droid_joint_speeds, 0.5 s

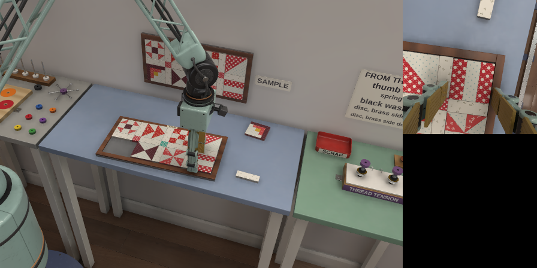R joints 55 33 118 0 30 31, 405 -543 42, 0 0 -100, -100 -6 0, 82. Torso joints 57. Base. Camera -482 -810 972, 72 20 -67, 30 -95 3

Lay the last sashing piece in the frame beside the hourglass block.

[0.04, -0.03, -0.11, 0.00, 0.14, -0.01, 0.79, 0.000, 0.000, 0.000, 0.000]
